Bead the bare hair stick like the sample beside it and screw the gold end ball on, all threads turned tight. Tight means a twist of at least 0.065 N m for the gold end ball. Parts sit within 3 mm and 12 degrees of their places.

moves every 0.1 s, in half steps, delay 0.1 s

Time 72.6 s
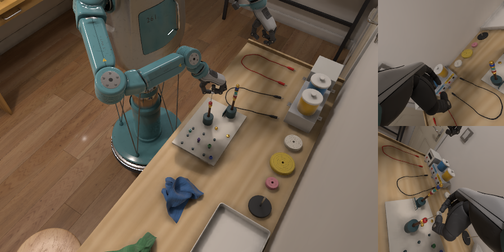C554 R537733459500600495600500504003t519533606i519558608m506544564e452683420 L584705507500600500425500566012t517472607i518434608m506457574e581664595

R500520500
R500526500t499503499i500496499
R500532500
R500536500
R500536500
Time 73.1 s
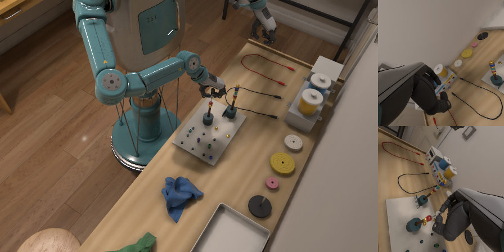C554 R537740459500600495600500504003t518533606i518558608m506544564e451687421 L584705507500600500425500566012t517472607i518434608m506457574e581664595

R499530503
R500522500t500502499
R500514500t500501500i500499500
Rt500499500i500501500
Rt500498500i500502500
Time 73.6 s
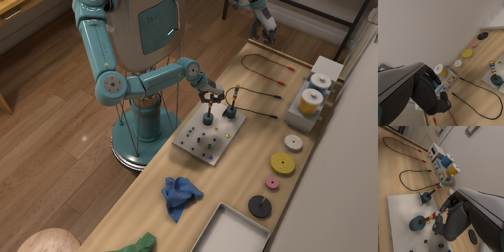C554 R537746459500600495600500504003t518533607i518558608m506544564e451689423 L584705507500600500425500566012t517472607i518434608m506457574e581664595

Rt500497501i500503500
Rt500497500i500503500
Rt500494501i499507500m500500502
Rt500497499m500499505
Rm500499507
